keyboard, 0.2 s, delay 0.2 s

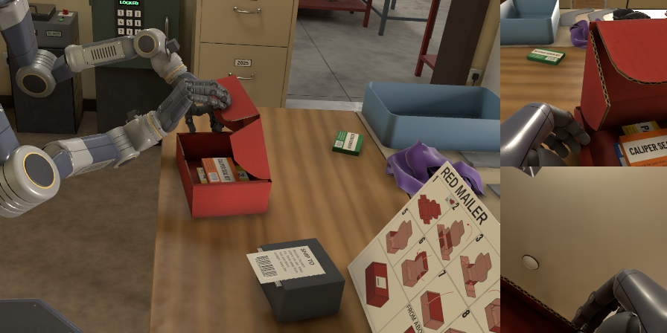R -16 460 1102, 97 8 24, 8 -100 3, 0, tips 15 39 124, 21 53 125, 4 53 125, -13 52 122, -28 49 109. L -55 585 1225, 16 81 -57, -94 -6 -34, 47, tips 15 -16 125, 21 -79 126, 4 -77 126, -12 -78 121, -28 -80 109. Base. Camera 675, 4 49 87, 100 -9 0

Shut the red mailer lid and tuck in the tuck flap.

R> a4 f8 k1 j2 z7 thumb 0 -3 0 index 0 3 0 middle 0 3 0 ring 0 4 0 little 0 3 0 L> x2 thumb 1 0 0
